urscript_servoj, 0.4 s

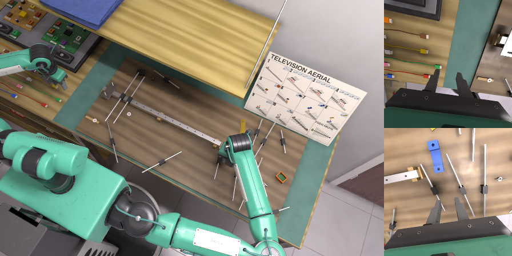R joints 96 82 -95 122 -88 90 40, 443 -421 104, -1 0 -100, -1 -100 0, 32. L joints 88 82 -84 130 -88 93 -132, 412 382 122, 1 0 -100, 1 -100 0, 40. Torso joints 567. Base. Camera 8 -413 1343, 37 15 -92, 45 -89 4
servoj([1.6771, 1.4307, -1.6619, 2.1270, -1.5441, 1.5762, 0.7064]) # right
rq_move(181) # right
servoj([1.5439, 1.4336, -1.4604, 2.2675, -1.5274, 1.6259, -2.2995]) # left
rq_move(162) # left
set_torso([0.567])
set_base([0.000, 0.000, 0.0000])

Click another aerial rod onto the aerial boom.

servoj([1.6327, 1.5886, -1.6363, 2.0053, -1.5711, 1.5737, 0.4279]) # right
servoj([1.5440, 1.4325, -1.4604, 2.2664, -1.5277, 1.6263, -2.2994]) # left
